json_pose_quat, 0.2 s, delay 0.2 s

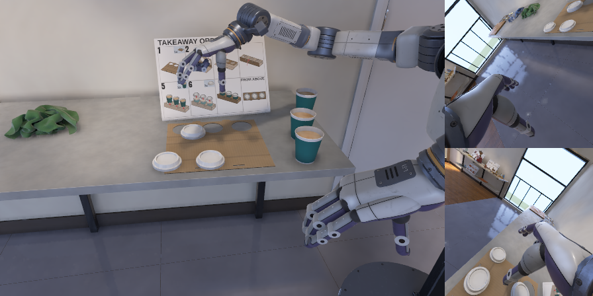R 678 -238 989, 25 23 -94, 91 27 31, 96, tips 15 -12 123, 23 106 124, 6 106 125, -10 40 66, -21 39 60. L 450 270 952, 1 0 -100, -95 31 0, 96, tips 15 12 123, 21 -106 124, 4 -106 125, -13 -107 122, -28 -104 102. Base. Camera 640 563 1279, -2 -85 -52, -100 2 0
{"right": {"position": [0.678, -0.238, 0.989], "rotation": [0.032, 0.579, 0.797, 0.170], "gripper": 0.096, "thumb": [0.015, -0.012, 0.123], "index": [0.023, 0.106, 0.124], "middle": [0.006, 0.106, 0.125], "ring": [-0.010, 0.040, 0.066], "little": [-0.021, 0.039, 0.060]}, "left": {"position": [0.450, 0.270, 0.952], "rotation": [0.003, -0.586, 0.810, -0.001], "gripper": 0.096, "thumb": [0.015, 0.012, 0.123], "index": [0.021, -0.106, 0.124], "middle": [0.004, -0.106, 0.125], "ring": [-0.013, -0.107, 0.122], "little": [-0.028, -0.104, 0.102]}, "base": [0.000, 0.000, 0.000]}

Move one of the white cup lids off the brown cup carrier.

{"right": {"position": [0.667, -0.207, 0.950], "rotation": [0.003, 0.563, 0.825, 0.040], "ring": [-0.010, 0.040, 0.067], "little": [-0.021, 0.040, 0.060]}}
